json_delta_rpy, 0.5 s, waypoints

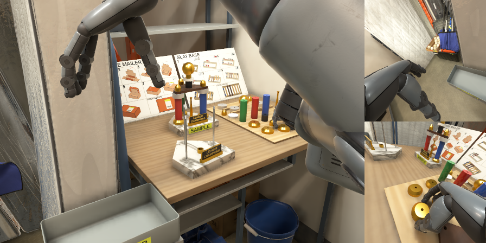R 449 -412 24, -16 30 -94, 92 38 -3, 31, tips 17 11 124, 26 72 125, 6 44 72, -13 40 64. L 291 441 408, 0 -1 -100, -64 -77 1, 96, tips 17 13 122, 29 -106 123, 6 -107 125, -18 -107 121. Base. Camera -77 650 509, 68 -62 -38, -68 -73 -3

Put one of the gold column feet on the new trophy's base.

{"right": {"position": {"x": 13.8, "y": 25.6, "z": 57.0}, "rotation": {"roll": 0.1, "pitch": -0.2, "yaw": 2.0}, "grip": 0.16, "thumb": {"thumb_x": 1.1, "thumb_y": 18.8, "thumb_z": -2.0}, "index": {"index_x": -1.0, "index_y": -15.7, "index_z": -4.0}, "middle": {"middle_x": 0.0, "middle_y": 0.1, "middle_z": -5.0}, "ring": {"ring_x": 0.0, "ring_y": 0.1, "ring_z": -4.9}}, "left": {"position": {"x": 0.7, "y": -0.5, "z": 0.1}}}
